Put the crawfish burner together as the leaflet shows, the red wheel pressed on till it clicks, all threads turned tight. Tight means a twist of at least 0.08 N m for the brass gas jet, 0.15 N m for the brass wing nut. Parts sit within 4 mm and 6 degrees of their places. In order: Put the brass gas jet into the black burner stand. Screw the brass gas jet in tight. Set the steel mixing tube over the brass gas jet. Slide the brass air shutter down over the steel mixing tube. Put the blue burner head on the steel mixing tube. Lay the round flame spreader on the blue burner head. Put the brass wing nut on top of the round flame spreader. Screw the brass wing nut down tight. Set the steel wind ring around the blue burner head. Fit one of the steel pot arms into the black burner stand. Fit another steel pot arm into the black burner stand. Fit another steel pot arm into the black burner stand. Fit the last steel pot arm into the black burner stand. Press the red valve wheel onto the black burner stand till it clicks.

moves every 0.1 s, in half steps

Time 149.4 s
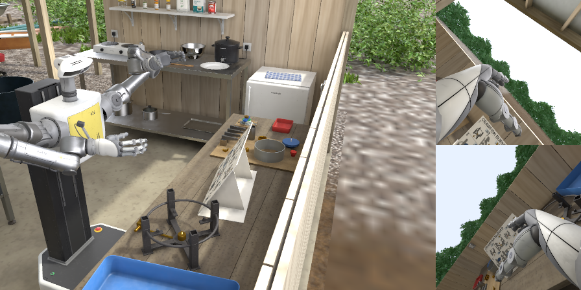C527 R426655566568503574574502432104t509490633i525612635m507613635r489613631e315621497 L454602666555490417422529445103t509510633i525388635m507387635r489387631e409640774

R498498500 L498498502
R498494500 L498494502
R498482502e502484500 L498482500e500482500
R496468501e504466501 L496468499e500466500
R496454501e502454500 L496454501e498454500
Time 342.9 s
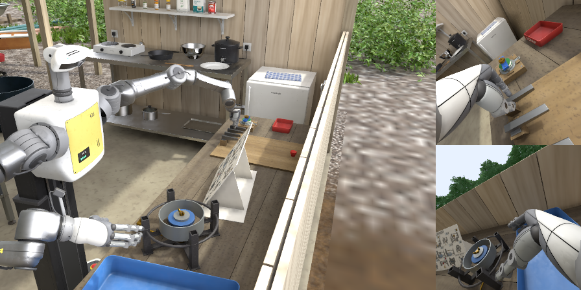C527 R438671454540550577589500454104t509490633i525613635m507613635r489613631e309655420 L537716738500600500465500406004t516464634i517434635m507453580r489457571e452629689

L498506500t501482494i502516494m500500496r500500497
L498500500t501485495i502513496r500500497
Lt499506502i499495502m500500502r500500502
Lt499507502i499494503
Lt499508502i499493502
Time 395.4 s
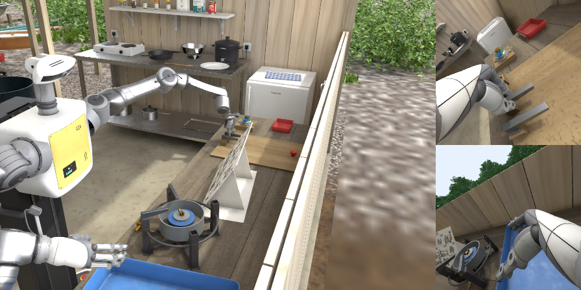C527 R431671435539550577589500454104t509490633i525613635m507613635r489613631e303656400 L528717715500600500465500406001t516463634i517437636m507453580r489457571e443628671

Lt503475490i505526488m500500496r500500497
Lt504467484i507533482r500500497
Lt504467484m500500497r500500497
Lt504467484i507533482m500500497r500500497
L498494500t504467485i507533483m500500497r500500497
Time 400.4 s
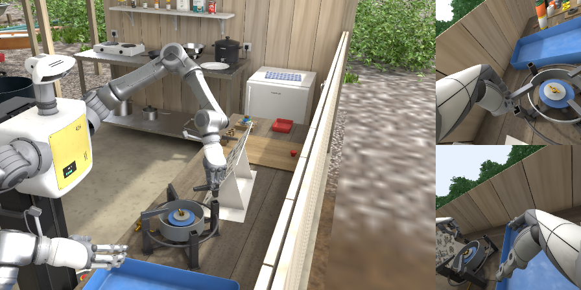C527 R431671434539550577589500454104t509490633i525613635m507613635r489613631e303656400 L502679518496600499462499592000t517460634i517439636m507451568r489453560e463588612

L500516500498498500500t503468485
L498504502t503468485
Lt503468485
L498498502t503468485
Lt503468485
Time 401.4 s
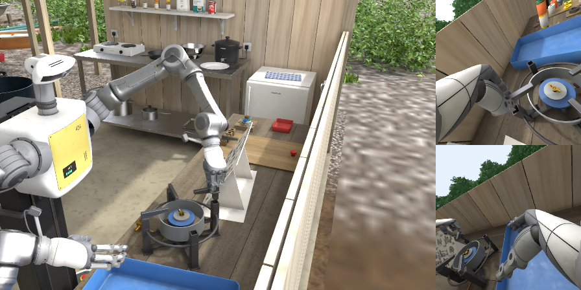C527 R431671434539550577589500454104t509490633i525613635m507613635r489613631e303656400 L502680518496600499461500592000t517460634i517439636m507451568r489453560e464589612

Lt503468485
Lt503468485
Lt503468485
L497500504498500500500t503468485
L497508506496498497500t503468485
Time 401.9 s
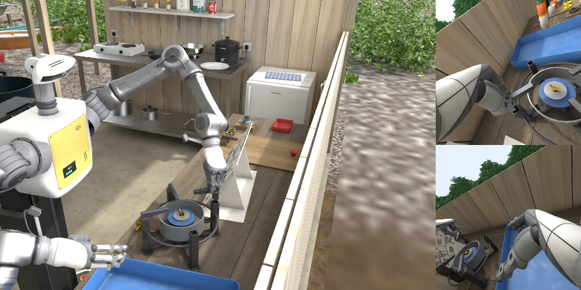C527 R431671434539550577589500454104t509490633i525613635m507613635r489613631e303656400 L502681518496600498461501592000t517460634i517439636m507451568r489453560e464590612

L497514508494498497500t503468485
L497514506t503468485
L497518504t502468485
L498530502t502468485
L498536502t502468485i507534481
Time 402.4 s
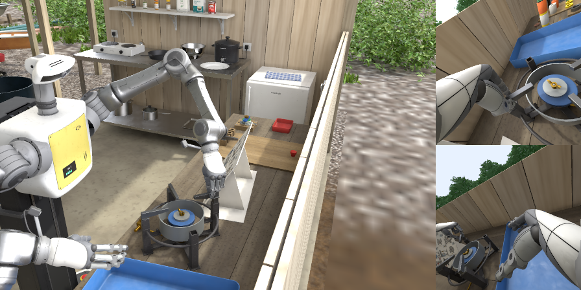C527 R431671434539550577589500454104t509490633i525613635m507613635r489613631e303656400 L502687518497600496461503592000t517460634i517439636m507451568r489453560e465593613

L499532504t502468485
L499522504t502468485
Lt503468485
Lt503468485
Lt503468485
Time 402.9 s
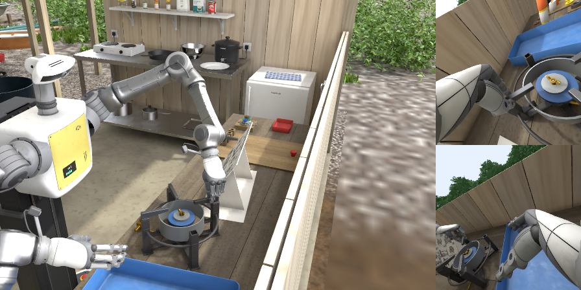C527 R431671434539550577589500454104t509490633i525613635m507613635r489613631e303656400 L502692518497600496461503592000t517460634i518439635m507451568r489453560e467596612

Lt503468485
Lt501483494i503518493
Lt500499500i500501500
L497494504t500501500i500499500
hold
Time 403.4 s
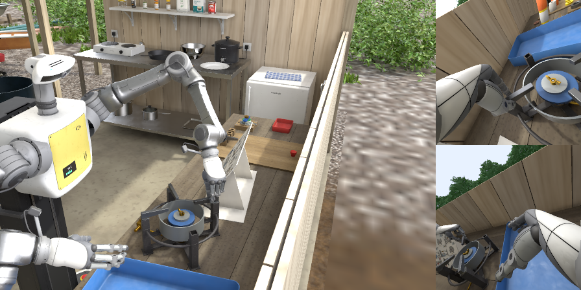C527 R431671434539550577589500454104t509490633i525613635m507613635r489613631e303656400 L502691518497600496460503592002t516462634i517437636m507451568r489453560e467596612

L499480504t500500499i500500499
L497458504t500501499i500500499
L491432515500506500500t499504499i499496499m500500501
L484416534500516500500t499506501i499493500m500499504r500502505
L474422558500528500500t499505501i499494500m500500505r500503507
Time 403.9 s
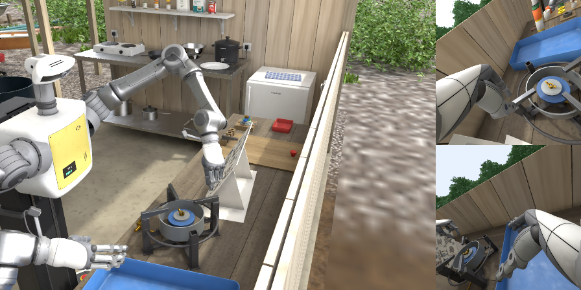C527 R431671434539550577589500454104t509490633i525613635m507613635r489613631e303656400 L500676522497600496468503595009t516467634i517432635m507451570r489455563e463590618

L464446583500538500500m500501505r500503507
L459472599500546502500m500503506r500501506
L458494604502552502500m500502505
L458508606502554500500m499500505r500500503
L458514606502554500500m500500502
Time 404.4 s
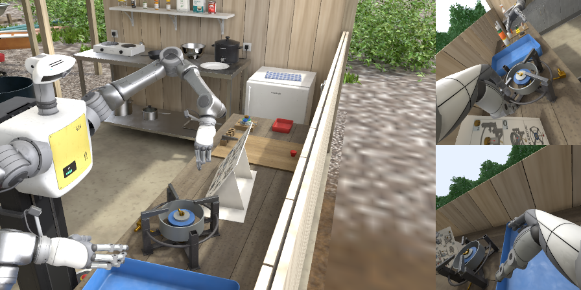C527 R431671435539550577589500454104t509490633i525613635m507613635r489613631e303656400 L490672548497600498511502599010t515468634i516430635m507453578r489457571e456598643

L462518607502556502500m500500502
L469518610502558502500m500500502
L477520612502560500500e481524537
L483520613502562500500e485518528
L489522614502564502500e493518517
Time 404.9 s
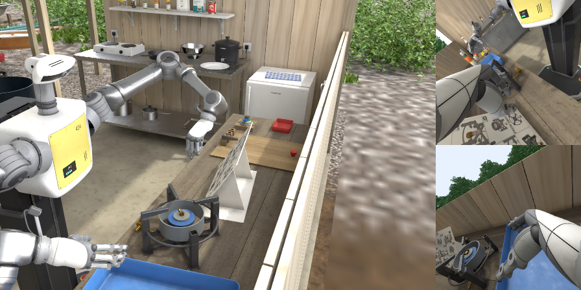C527 R431671435539550577589500454104t509490633i525613635m507613635r489613631e303656400 L484677577497600500560502580010t515469634i516430635m507454580r489457571e450606657

L495522613502566502500e498516510
L503522612502566500500e504514503
L510522611502568498500
L516522610504568501500
L522522609504570501500
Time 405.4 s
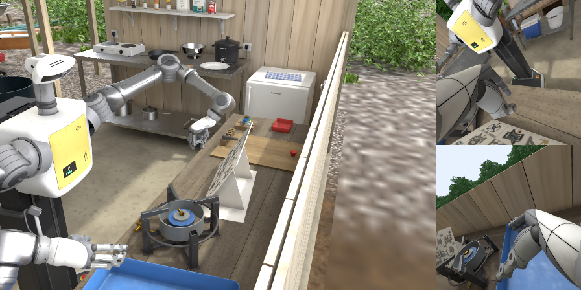C527 R431671435539550577589500454104t509490633i525613635m507613635r489613631e303656400 L487683606498600501595502531010t515469634i516430635m507454580r489457571e450610659

L528524608502570498500
L533522607502570498500e510502490
L533522607504570499500
L535522607504570499500
L535522607502570500500
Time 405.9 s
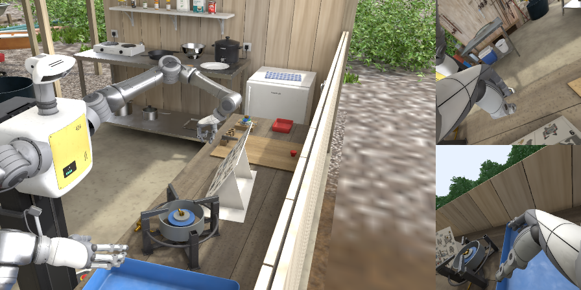C527 R431671435539550577589500454104t509490633i525613635m507613635r489613631e303656400 L497689634500600501595500469010t515469634i516430635m507454580r489457571e451612659

L535522607502570500500
L535522605502570498500
L537522606502570498500e486494512
L537522608502572498500e483494515
L537522606502570498500
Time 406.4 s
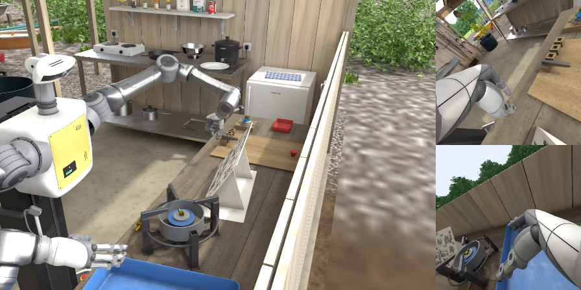C527 R431671435539550577589500454104t509490633i525613635m507613635r489613631e303656400 L507694661500600500558500418010t515469634i516430635m507454580r489457571e447611662

L537522606502570498500
L537522608502570498500
L537522608500570498500
L535520605501570496500
L534524601501568496500
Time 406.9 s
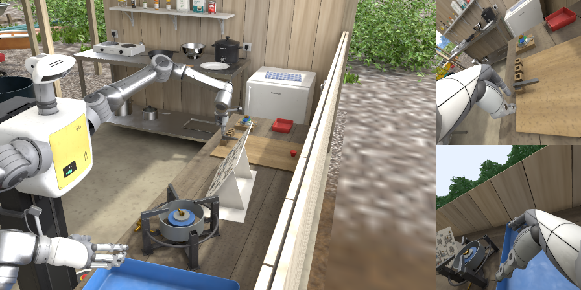C527 R431671435539550577589500454104t509490633i525613635m507613635r489613631e303656400 L518700688500600499499499400010t515469634i516430635m507454580r489457571e439614671

L533528593502562498500
L528532576502550498500
L517534554503536496500
L509530532501522496500
L502520514
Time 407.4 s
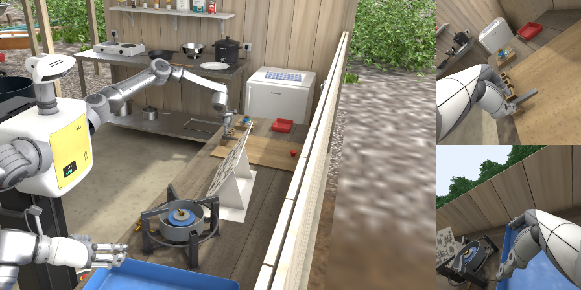C527 R431671435539550577589500454104t509490633i525613635m507613635r489613631e303656400 L524709703499600499466499406010t515469634i516430635m507453580r489457571e436619675

L499510504500504498500
hold
hold
hold
hold
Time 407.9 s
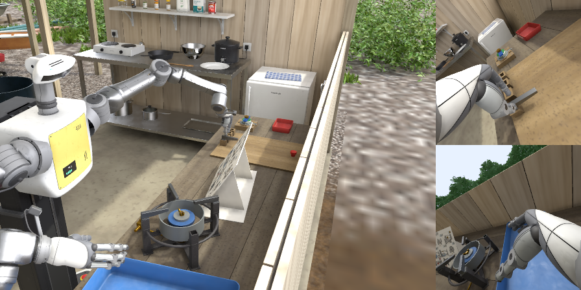C527 R431671435539550577589500454104t509490633i525613635m507613635r489613631e303656400 L524710703500600500465500406010t515469634i516430635m507453580r489457571e436620675

hold
L498496498
hold
hold
hold
